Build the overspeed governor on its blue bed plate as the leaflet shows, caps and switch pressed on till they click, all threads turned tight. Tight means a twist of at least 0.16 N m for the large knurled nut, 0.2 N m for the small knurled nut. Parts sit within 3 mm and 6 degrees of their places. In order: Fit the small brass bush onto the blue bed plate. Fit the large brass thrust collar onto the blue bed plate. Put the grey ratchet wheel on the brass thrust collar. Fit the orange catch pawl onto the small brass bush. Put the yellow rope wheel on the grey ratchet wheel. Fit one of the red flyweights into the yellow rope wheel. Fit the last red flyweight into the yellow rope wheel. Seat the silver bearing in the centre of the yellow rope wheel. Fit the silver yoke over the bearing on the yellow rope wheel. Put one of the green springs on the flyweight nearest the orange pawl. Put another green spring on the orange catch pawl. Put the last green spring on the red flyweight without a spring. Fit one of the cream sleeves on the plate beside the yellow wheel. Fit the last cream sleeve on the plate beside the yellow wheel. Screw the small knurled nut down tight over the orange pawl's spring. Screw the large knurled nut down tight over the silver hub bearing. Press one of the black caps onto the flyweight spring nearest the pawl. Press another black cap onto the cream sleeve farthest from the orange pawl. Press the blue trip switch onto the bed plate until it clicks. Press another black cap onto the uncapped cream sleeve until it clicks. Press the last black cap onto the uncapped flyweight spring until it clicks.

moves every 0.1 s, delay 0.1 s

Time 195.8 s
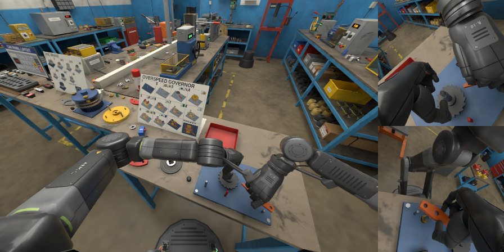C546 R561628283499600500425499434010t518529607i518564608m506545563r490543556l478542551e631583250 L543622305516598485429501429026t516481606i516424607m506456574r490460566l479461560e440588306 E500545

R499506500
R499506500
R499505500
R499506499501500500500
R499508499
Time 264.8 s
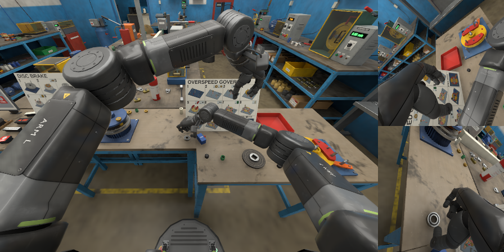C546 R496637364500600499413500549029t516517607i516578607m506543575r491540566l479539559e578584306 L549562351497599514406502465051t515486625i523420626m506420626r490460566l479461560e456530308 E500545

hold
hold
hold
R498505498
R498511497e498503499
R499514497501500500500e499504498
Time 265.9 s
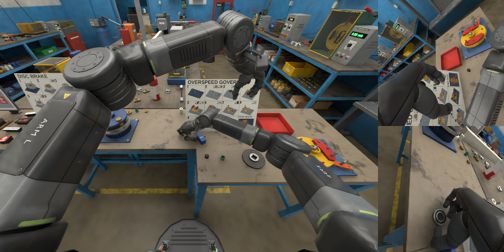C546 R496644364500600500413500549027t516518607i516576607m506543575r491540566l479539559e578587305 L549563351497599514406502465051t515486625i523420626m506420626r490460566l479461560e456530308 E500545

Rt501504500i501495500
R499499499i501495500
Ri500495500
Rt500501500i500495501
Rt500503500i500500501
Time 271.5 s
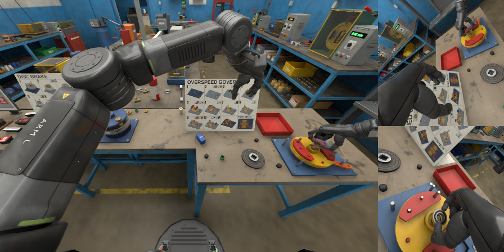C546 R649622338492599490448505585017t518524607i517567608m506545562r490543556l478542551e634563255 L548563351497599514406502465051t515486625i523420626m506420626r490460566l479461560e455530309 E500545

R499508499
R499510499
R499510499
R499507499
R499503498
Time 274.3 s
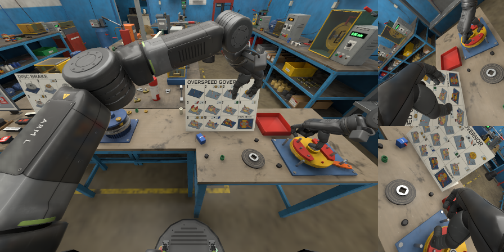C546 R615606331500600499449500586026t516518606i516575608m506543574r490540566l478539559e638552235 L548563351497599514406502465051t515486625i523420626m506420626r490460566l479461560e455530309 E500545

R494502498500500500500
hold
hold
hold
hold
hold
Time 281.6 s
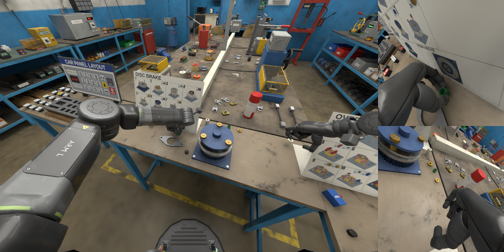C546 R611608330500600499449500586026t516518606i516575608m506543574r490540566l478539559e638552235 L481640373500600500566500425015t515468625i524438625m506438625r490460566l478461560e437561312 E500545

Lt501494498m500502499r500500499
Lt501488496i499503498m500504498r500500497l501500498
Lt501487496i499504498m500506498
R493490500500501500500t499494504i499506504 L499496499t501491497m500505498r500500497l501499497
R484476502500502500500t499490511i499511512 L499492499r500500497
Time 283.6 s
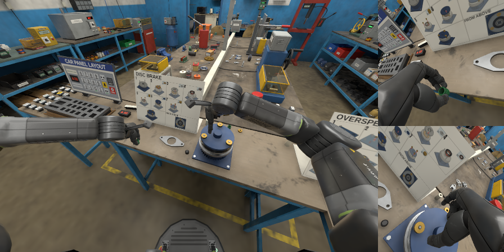C546 R517598350500600500499500600051t515501625i515592625m506543574r490540566l478539559e596572303 L435618337500600501526501403012t515466624i523439625m506439625r490457556l478458551e379543278 E500545

R429499514500512500500e423488525 L449485461500512500500
R431501515500512501500e425483517 L456491466499510500500
R431505515501512500500e423484509 L468502474499508500500
R442520513501511500500e435485502 L482508485
R459542510501510501500e451493498 L493506494500501501500
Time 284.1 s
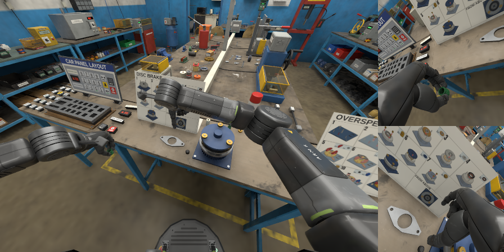C546 R482600357501600500520500598051t515501625i515592625m506543574r490540566l478539559e557566315 L414615321500600501508500400012t515466624i523439625m506439625r490457556l478458551e365553239 E500545

R480559507501509501500e469511495
R494568502501508501500e481530492
R501565500500507501500e487537490
R502554499500505501500e491533490
R501536498
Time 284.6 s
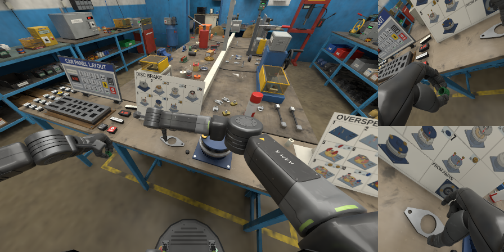C546 R474630359501600500535500594051t515501625i515592625m506543574r490540566l478539559e541573311 L413616320500600501508501400012t515466624i523439625m506439625r490457556l478458551e364555236 E500545

R501516498
R502503499
hold
hold
L501499499
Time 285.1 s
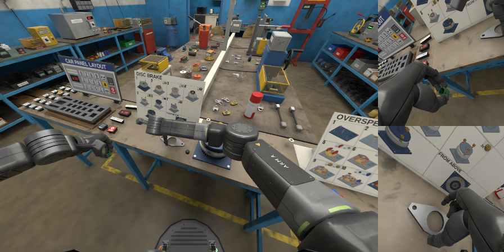C546 R474636359500600501536499593051t515501625i515592625m506543574r490540566l478539559e540578309 L413616320500600501508501400012t515466624i523439625m506439625r490457556l478458551e365555236 E500545

hold
R502499499 L501499499
L502499499
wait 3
R501504499
R501510499
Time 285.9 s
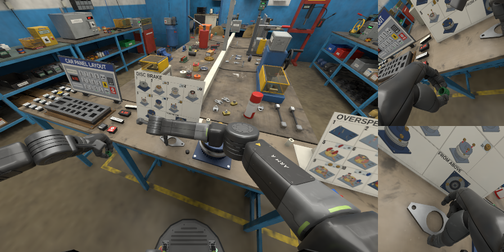C546 R474636359500600500536500593051t515501625i515592625m506543574r490540566l478539559e540578309 L413616320500600501508501400012t515466624i523439625m506439625r490457556l478458551e365555236 E500545

R501513498
R501511499
R501508499
R501506499
R501507498t501501500
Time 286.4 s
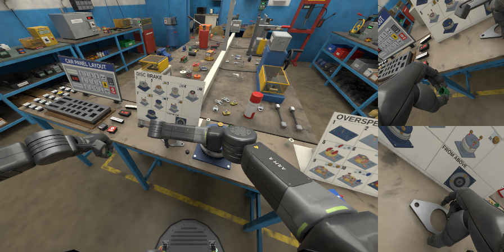C546 R474641359500600500536500593051t514501625i515592625m506543574r490540566l478539559e540581308 L413616320500600501508501400012t515466624i523439625m506439625r490457556l478458551e364555236 E500545

Rt501502500i500497498
Rt501504498i500494494 L501499500
R501507499t501505496i500493493
R501507499t501507493i500496492
Rt501507494i500501502
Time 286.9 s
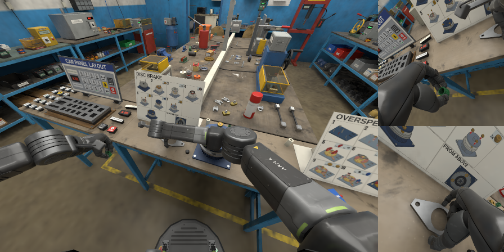C546 R474642359499600499535501594047t514502622i515586619m506543574r490540566l478539559e539582309 L413616320500600501508501400012t515466624i523439625m506439625r490457556l478458551e364555236 E500545

Rt501507493
Rt500507491
Rt500508499i501492497 Lt499489497
Rt501512501i502484495m500500497r500500497l501500497
Rt501517501i503477493
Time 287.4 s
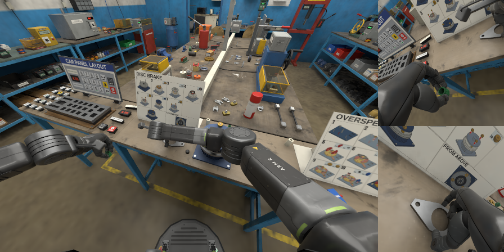C546 R474642359500600501536499593037t515513613i514585619m506543574r490540566l478539559e539582309 L413616320500600501508501400012t515466624i523439625m506439625r490457556l478458551e364555237 E500545

Ri502481496m500500497r500500497
Rm500500497r500500497l501500498 Lt501488496m500506498
Rt501517497i502483496m500500497l501500498
Rm500500497r500500497l500500498
Rm500500497r500501497l500500498
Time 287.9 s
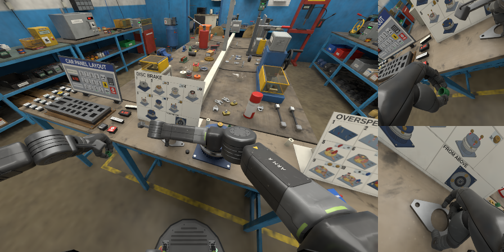C546 R474642359500600501535499593035t515512615i515581617m506543568r490540561l479540555e539582309 L413616320500600501508501400012t514466624i523440625m506439625r490457556l478458551e364555236 E500545

hold
Rm500500497r500501498l500501498
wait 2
R502504500m500501498r500501499l500501499
R502503500
R502501500
R502500500t501518497m500501500r499501499l500501499
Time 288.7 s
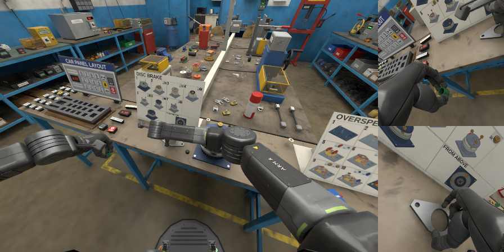C546 R474642359500600501535499593035t515512615i515581617m506544563r490542557l478541552e539582309 L413616320500600501508501400012t514466624i523440625m506439625r490457556l478458551e364555236 E500545

R502497500 Lt502488496
R502495499
R501492499
R501489499
R501487499
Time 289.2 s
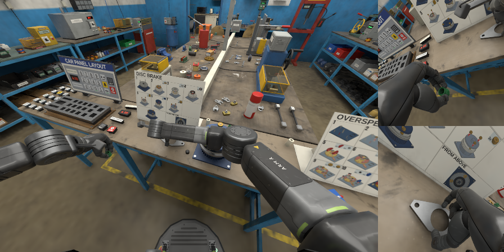C546 R474640359500600500536500593035t515512615i515581618m506545563r489543556l478542551e540581308 L414616320500600501508501400012t515466624i523440625m506439625r490457556l478458551e365554236 E500545

R501487499
R501491499
hold
hold
hold
R501484499
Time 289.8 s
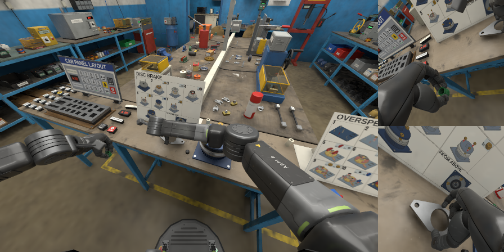C546 R474637359500600500536500593035t515512615i515581618m506545563r489543556l478542551e540580309 L414616320500600501508501400012t515466624i523440625m506439625r490457556l478458551e365555236 E500545

R501468499500499500500e501482506
R501452499500498500500e504474508
R502446498500497500500e505470508
R505443497500496500500e508462509
R510442496500496500500e515459508 Lt501488497i499507497
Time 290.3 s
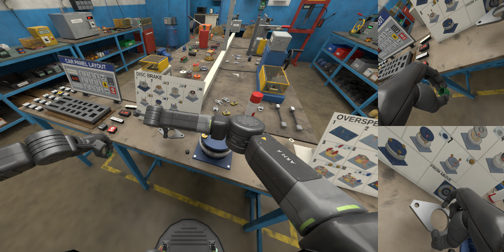C546 R474622359500600501533499594035t515512615i515581618m506545563r489543556l478542551e543571312 L414616320500600501508501400012t515466624i523440625m506439625r490457556l478458551e365555236 E500545

R522447491500496500500e527458507
R533455485500496500500e536464505
R545468481500496500500
R551481478499495500500
R555490477499495500500
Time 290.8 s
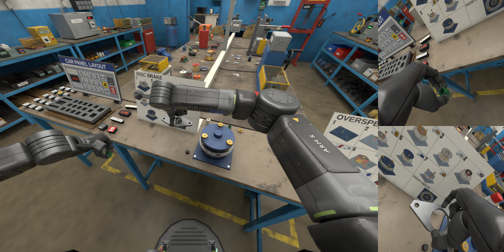C546 R486598354500600502526499596035t515512615i515581618m506545563r489543556l478542551e559553315 L414616320500600500508500400012t515467624i523440624m506439625r490457556l478458551e365554236 E500545

R555496477499495500500e558499489
R555499477499495500500e559499484
R555500477499494499500
R555500477499494499500
R555500476499495500500
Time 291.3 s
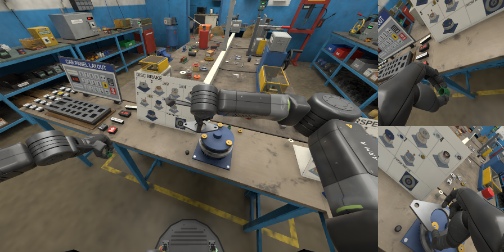C546 R513597344500600501517499599035t515512615i515581618m506545563r489543556l478542551e588554309 L413617320500600501508501400012t515467624i523440624m506439625r490457556l478458551e364555236 E500545

R555498476500495500500
R555498476500495500500
R554499477500495500500
R555499477499495500500
R555499477499495500500
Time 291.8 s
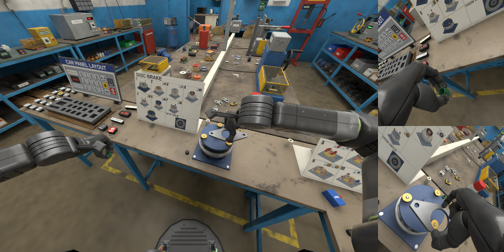C546 R540597333500600501508499600035t515512615i515581618m506545563r489543556l478542551e616556290 L413617320500600501508501400012t515467624i523440624m506439625r490457556l478458551e364555236 E500545

R555502477500495500500
R553508478500496499500
R549517479500496499500
R540529483499497500500
R529537488499497500500
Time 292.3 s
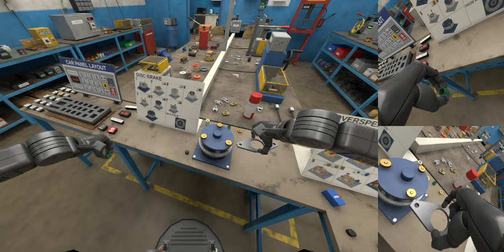C546 R567601322500600501500499600035t515512615i515581618m506545563r489543556l478542551e636556257 L413617320500600501508501400012t515467624i523440624m506439625r490457556l478458551e364555236 E500545

R517537494
R508530498500499500500
R502517500
R500506500 Lt502487496i499506498
hold
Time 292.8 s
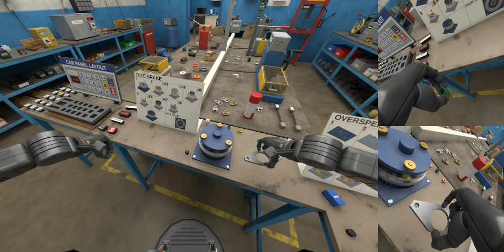C546 R576617319500600500497500600035t515512615i515581618m506545563r489543556l478542551e638557245 L413617320500600501508501400012t515467624i523440624m506439625r490457556l478458551e364555236 E500545

hold
hold
hold
R499498501
R499498502
hold
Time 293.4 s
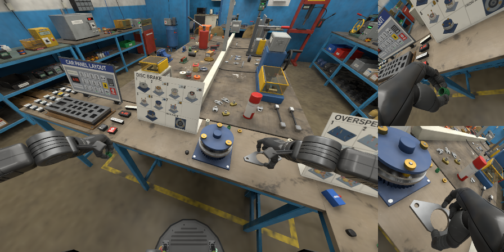C546 R576617319500600500497500600035t515512615i515581618m506545563r489543556l478542551e638557245 L413617320500600501508501400012t515467624i524440624m506439625r490457556l478458551e364555236 E500545

R500499501
hold
hold
B499498499
B496491494
B491481487
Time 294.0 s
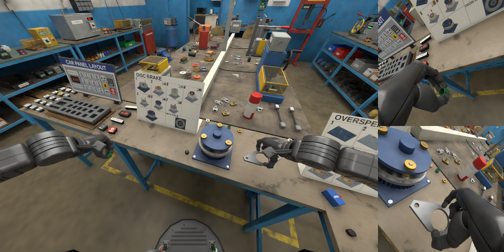C546 R576617319500600500497500600035t515512615i515581618m506545563r489543556l478542551e638557246 L413617320500600501508501400012t515467624i524440624m506439625r490457556l478458551e364555236 E500545

R503499499 B486470479
B481460472
B477452466
B473446462
B471441459
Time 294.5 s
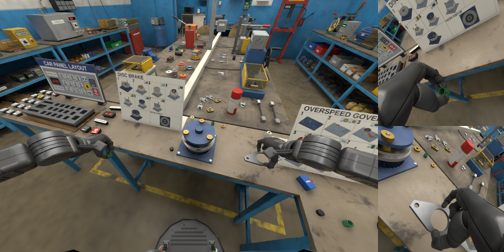C546 R576617319500600500497500600035t515512615i515581618m506545563r489543556l478542551e639557244 L414617320500600501508501400012t515467624i524440624m506439625r490457556l478458551e364554236 E500545

R499497499501499500500 B470439457
B470439457
B470440457
B472443460
B475449464
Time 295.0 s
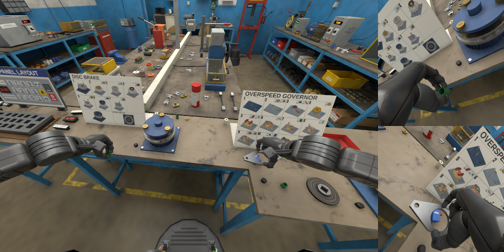C546 R575617319500600501496499600035t515512615i515581618m506545563r489543556l478542551e638557245 L413617320500600501508501400012t515467624i524440624m506439625r490457556l478458551e363555236 E500545

B479457470
B484466476
B489475483
B494487491
hold
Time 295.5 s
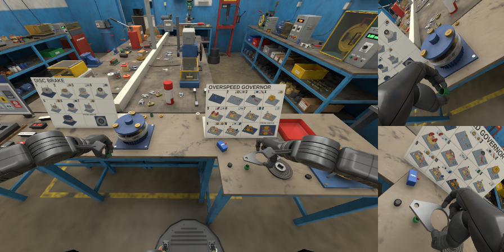C546 R574617320500600501496499600035t515512615i515581618m506545563r489543556l478542551e636557247 L412617320499600501508501400012t515467624i524440624m506439625r490457556l478458551e362555237 E500545

hold
hold
hold
hold
hold
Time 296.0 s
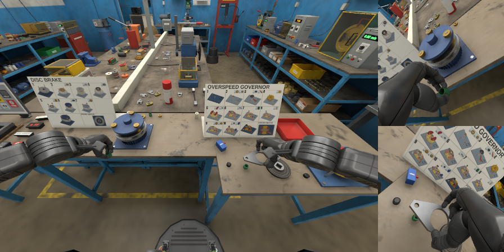C546 R576617319500600501496499600035t515512615i515581618m506545563r489543556l478542551e639557245 L413617320500600501508501400012t515467624i524440624m506439625r490457556l478458551e364555236 E500545

hold
hold
hold
R510493501
R523488502
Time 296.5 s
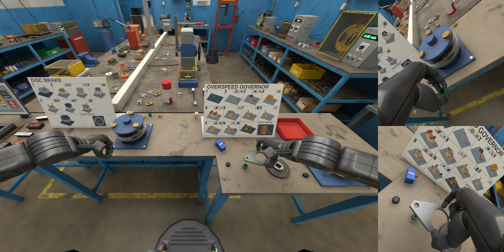C546 R576617319500600501496499600035t515512615i515581618m506545563r489543556l478542551e638557245 L413617320500600501508501400012t515467624i524440624m506439625r490457556l478458551e364555236 E500545

R539488503
R549492503
R555495503500501501500
R557496503
R556497504
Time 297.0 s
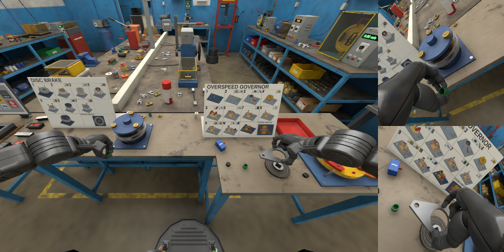C546 R597613321499600501497499600035t515512615i515581618m506545563r489543556l478542551e639551229 L413617320500600501508501400012t515467624i524440624m506439625r490457556l478458551e363555236 E500545

R555496505
R555496505500501500500
R556497504e499500494
R556497504500501501500e500504497
R556496504
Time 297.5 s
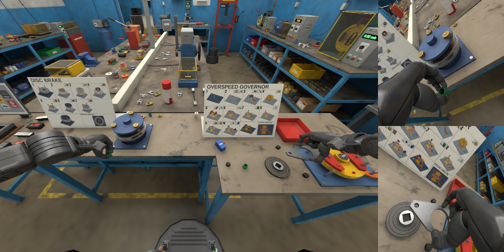C546 R623612323498600500498500600035t515512615i515581618m506545563r489543556l478542551e638549224 L413617320500600501508501400012t515467624i524440624m506439625r490457556l478458551e363555236 E500545

R554496504
R555497504
R555496504499500500500
R554496504
R552499504500501500500
